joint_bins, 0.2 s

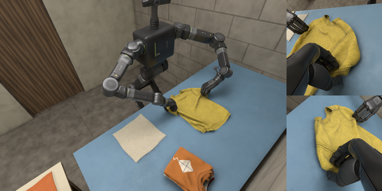R joints 68 62 -101 113 98 -34 -49, 331 -170 817, 0 5 -100, 9 99 5, 18, tips 15 29 124, 21 63 125, 4 62 125, -12 62 122, -28 65 109. L joints 70 44 -94 84 118 -65 -92, 403 164 816, -1 -4 -100, 47 88 -4, 19, tips 15 -29 125, 21 -62 126, 4 -63 125, -12 -65 121, -28 -65 109. Torso joints 325. Base. Camera 873 -732 1712, -61 39 -69, 61 79 -9

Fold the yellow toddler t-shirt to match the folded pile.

128 126 128 128 126 129 131 28 128 130 128 128 126 128 128 126 128 128 126 128 128 126 128 128 127 128 129 127 129 129 24 128 126 128 128 131 128 128 130 128 128 130 128 128 130 128 128 128 128 128
